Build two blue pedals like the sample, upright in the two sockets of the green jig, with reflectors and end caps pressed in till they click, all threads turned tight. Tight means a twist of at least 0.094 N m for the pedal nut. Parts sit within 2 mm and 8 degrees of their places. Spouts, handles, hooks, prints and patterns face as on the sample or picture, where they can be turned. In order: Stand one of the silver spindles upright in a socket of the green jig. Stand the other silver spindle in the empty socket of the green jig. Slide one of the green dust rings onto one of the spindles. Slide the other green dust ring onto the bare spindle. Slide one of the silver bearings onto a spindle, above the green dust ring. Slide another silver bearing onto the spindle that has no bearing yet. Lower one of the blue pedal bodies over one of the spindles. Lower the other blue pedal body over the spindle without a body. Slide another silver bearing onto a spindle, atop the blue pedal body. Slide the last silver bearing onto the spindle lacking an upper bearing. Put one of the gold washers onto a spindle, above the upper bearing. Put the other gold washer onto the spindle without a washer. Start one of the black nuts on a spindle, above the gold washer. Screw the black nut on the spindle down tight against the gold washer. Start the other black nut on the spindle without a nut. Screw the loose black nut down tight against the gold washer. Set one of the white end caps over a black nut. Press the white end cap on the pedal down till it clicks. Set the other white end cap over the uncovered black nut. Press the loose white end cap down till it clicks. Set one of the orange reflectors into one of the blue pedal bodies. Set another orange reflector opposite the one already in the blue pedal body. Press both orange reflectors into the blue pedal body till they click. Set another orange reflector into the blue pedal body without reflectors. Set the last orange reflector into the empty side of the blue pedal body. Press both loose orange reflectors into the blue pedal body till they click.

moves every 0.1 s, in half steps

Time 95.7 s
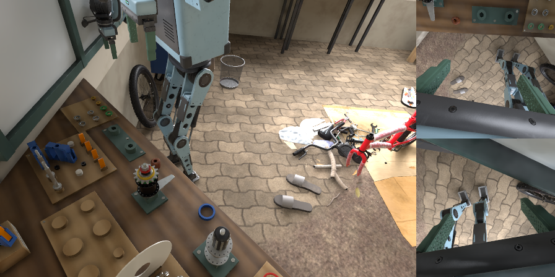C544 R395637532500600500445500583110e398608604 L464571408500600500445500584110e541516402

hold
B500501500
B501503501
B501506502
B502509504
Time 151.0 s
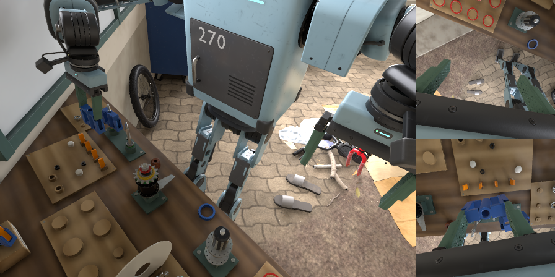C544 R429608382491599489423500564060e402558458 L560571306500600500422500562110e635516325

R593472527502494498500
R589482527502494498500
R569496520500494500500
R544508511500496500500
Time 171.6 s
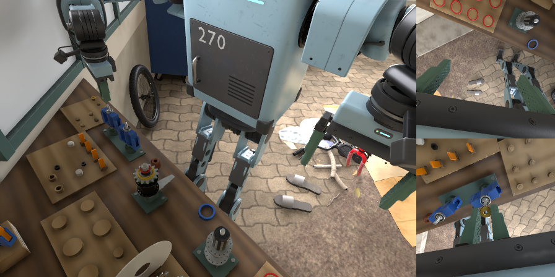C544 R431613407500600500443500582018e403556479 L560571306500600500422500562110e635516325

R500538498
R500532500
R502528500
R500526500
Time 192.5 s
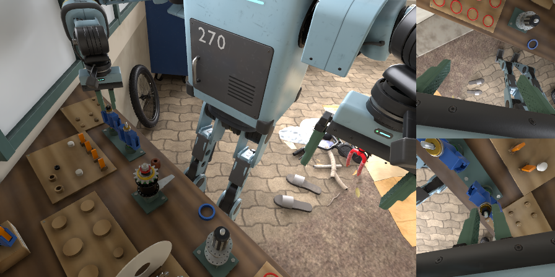C544 R432623408500600500410500456021e403557478 L560571306500600500422500562110e635516325

R500500500500388500500e498488496
R500500500500386500500
R500498500500386502500
R500500500500386502500
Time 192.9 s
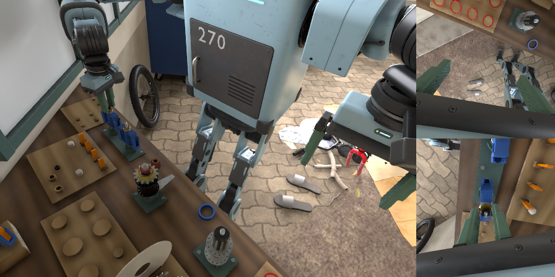C544 R432623408500600500472500404021e403555478 L560571306500600500422500562110e635516325

R500500500500386500500
R500500500500386500500
R500500500500388500500e498488496
R500500500502386502500
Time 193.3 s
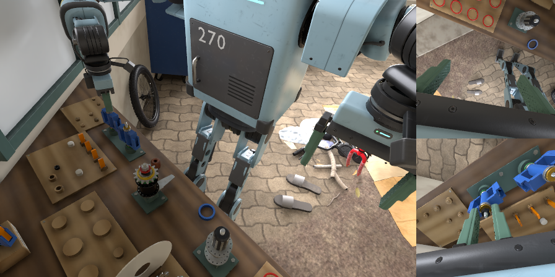C544 R432623408500600500552500415021e402554477 L560571306500600500422500562110e635516325

R500500500500386502500
R500500500500390500500
R500500500500410500500
R500500500502434500500
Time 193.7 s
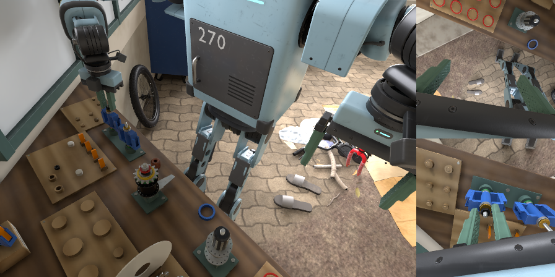C544 R432623408500600500597500475021e402553477 L560571306500600500422500562110e635516325

R500500500500462500500
hold
R500500500500498500500
R500500500500500500479
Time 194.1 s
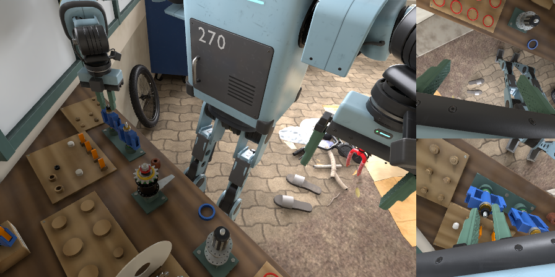C544 R432623408500600500600500492021e402553477 L560571306500600500422500562110e635516325

hold
hold
hold
hold
hold
